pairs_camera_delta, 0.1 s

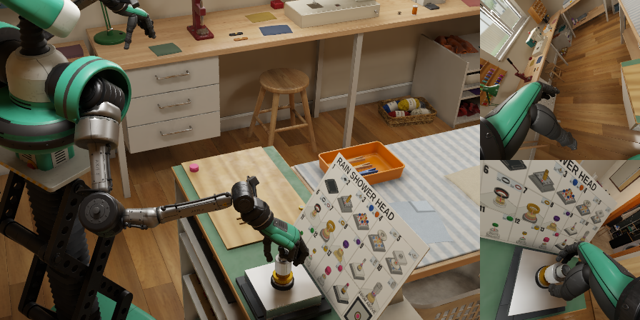R 108 245 1531, -2 83 55, 100 5 -4, 49, tips 15 14 124, 24 79 126, 6 79 125, -10 40 65, -22 39 59. L -327 -391 2000, 0 83 55, -61 44 -66, 96, tips 15 12 123, 21 -106 124, 4 -106 125, -13 -107 122, -28 -104 102. Base. Camera 1189, 0 -83 -56

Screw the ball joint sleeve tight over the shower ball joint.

R: position x=+0 y=+0 z=-1 rotation rx=+0.6 ry=-23.1 rz=-15.9 grip=-1 thumb thumb_x=+0 thumb_y=+0 thumb_z=+0 index index_x=+0 index_y=+0 index_z=+0 middle middle_x=+0 middle_y=+0 middle_z=+0 ring ring_x=+0 ring_y=+0 ring_z=+2 little little_x=+0 little_y=+0 little_z=+0 | L: position x=+0 y=+0 z=+0 | base forward=+0 left=+0 turn_left=+0.0
